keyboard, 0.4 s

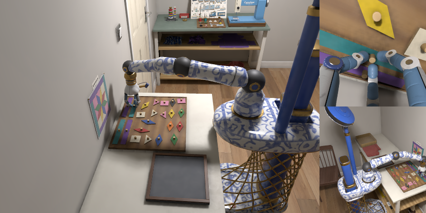R -197 883 1250, 0 100 0, -24 0 -97, 17, tips 0 -16 146, 14 8 147, -14 8 147. Base. Camera 1717, -3 59 81, 100 5 0

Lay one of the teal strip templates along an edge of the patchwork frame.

> f4 x17 thumb 0 2 0 index -3 -1 -1 middle 2 -1 -1
